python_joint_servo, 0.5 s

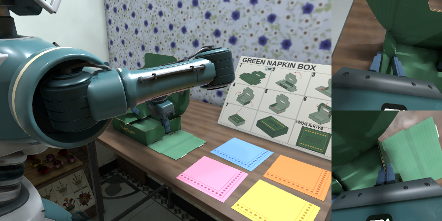R joints 96 22 -107 102 79 -76 99, 459 -62 27, 21 -6 -98, -28 -96 -1, 2. L joints 82 40 -99 128 34 -87 90, 456 122 52, 67 4 -74, -4 -99 -10, 29. Torso joints 330. Base. Camera -130 -625 421, 67 64 -37, 69 -73 -1
right.servo_j([1.670, 0.392, -1.867, 1.789, 1.382, -1.323, 1.724])
right.gripper.move(0.002)
left.servo_j([1.438, 0.690, -1.736, 2.236, 0.599, -1.515, 1.563])
left.gripper.move(0.029)
torso.move(0.330)
base.move(0.000, 0.000, 0.000)

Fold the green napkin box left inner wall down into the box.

right.servo_j([1.655, 0.386, -1.877, 1.776, 1.379, -1.316, 1.720])
right.gripper.move(0.000)
left.servo_j([1.424, 0.682, -1.761, 2.196, 0.618, -1.515, 1.538])
left.gripper.move(0.000)
torso.move(0.328)
